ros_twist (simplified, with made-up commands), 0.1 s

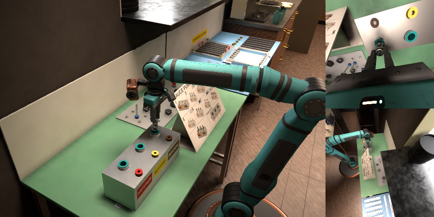R 457 92 1014, 0 0 -100, -2 100 0, 21. Base. Camera -27 892 1666, 41 -73 -54, -86 -51 3

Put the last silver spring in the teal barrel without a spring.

twist: {linear: {x: -0.002, y: -0.001, z: -0.039}, angular: {x: 0.00, y: 0.00, z: 0.00}}
gripper: {position: 0.000}
cmd_vel: {linear: {x: 0.000, y: 0.000}, angular: {z: 0.00}}
